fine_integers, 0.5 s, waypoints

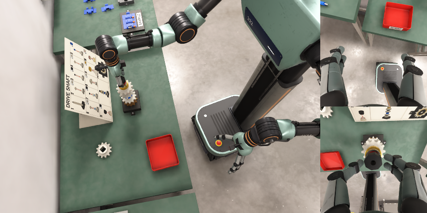R 638 -196 266, -1 0 -100, -15 -99 0, 47, tips 0 -32 146, 12 31 146, -12 32 147. L 330 280 203, 50 0 -87, 0 -100 0, 126, tips 0 75 145, 12 -74 147, -12 -74 147. Base. Camera 584 381 1155, -7 -39 -92, -94 34 -7
63769,-19591,26619,-31330,2303,81,4685,0,-3244,14555,1152,3134,14617,-1151,3168,14691,33031,28020,20285,30338,-25,8110,12610,0,7513,14545,1151,-7408,14653,-1152,-7408,14653,0,0,0

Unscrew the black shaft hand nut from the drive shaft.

63766,-19674,26626,-27954,14417,27,3607,0,-2794,14555,1152,2513,14659,-1151,2388,14692,33083,28045,20263,30421,39,8087,12610,0,7516,14544,1151,-7410,14652,-1151,-7410,14652,-13,2,4
